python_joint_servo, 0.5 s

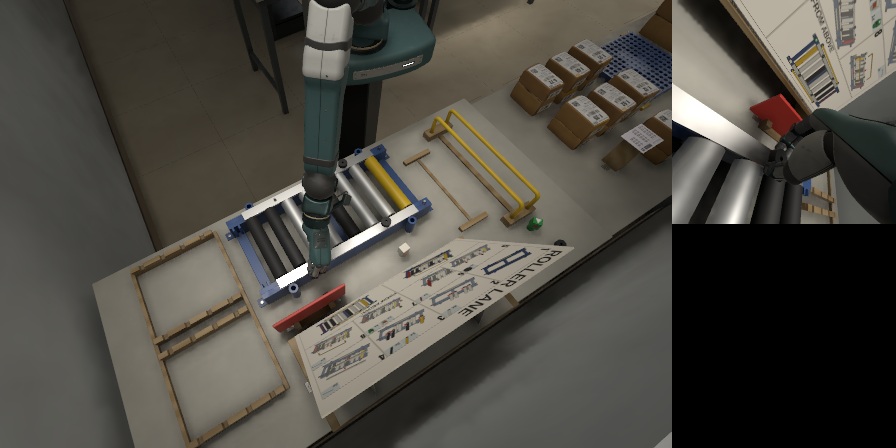R joints 31 51 102 -12 -31, 570 -314 84, -7 -32 -94, 99 -12 -4, 18, tips 21 29 125, 21 64 125, 5 60 123. Torso joints 742. Base. Camera 871 -325 902, -43 11 -90, 31 95 -3
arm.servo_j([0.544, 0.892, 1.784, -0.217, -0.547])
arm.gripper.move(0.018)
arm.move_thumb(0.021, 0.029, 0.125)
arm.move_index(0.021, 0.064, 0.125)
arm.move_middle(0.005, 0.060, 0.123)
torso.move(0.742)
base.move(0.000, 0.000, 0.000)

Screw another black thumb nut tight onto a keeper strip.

arm.servo_j([0.543, 0.891, 1.785, -0.217, -0.546])
arm.gripper.move(0.001)
arm.move_thumb(0.024, 0.071, 0.105)
arm.move_index(0.021, 0.042, 0.115)
arm.move_middle(0.005, 0.039, 0.109)
